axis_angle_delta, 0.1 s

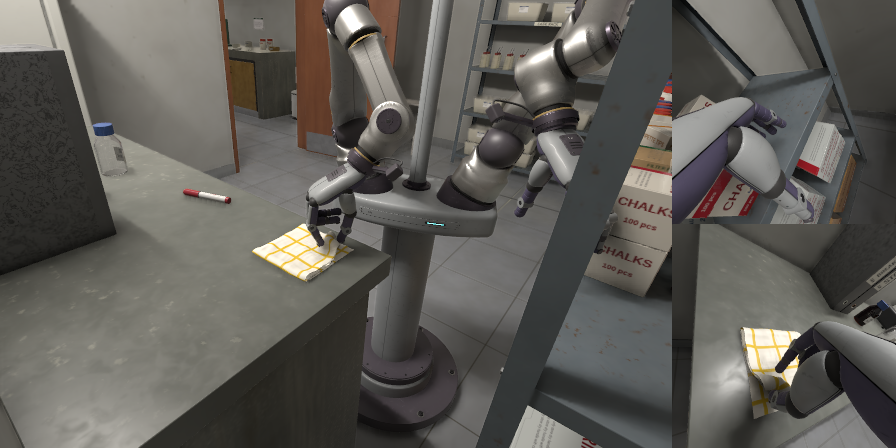R 485 -118 885, -1 2 -100, 47 -88 -2, 8, tips 17 29 137, 24 71 138, 6 36 98, -11 30 88. L 500 252 989, 0 0 -100, -85 -52 0, 106, tips 17 12 136, 28 -115 137, 6 -116 138, -18 -116 134. Camera 1105 83 1272, -84 -26 -48, -31 95 3

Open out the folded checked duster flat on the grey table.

right position: 0.0 0.0 0.0; gripper: 0.3; thumb: 0.0 0.3 0.0; index: 0.0 -0.4 0.0; middle: 0.0 0.0 0.0; ring: 0.0 0.0 0.0
left position: 0.0 0.0 0.0
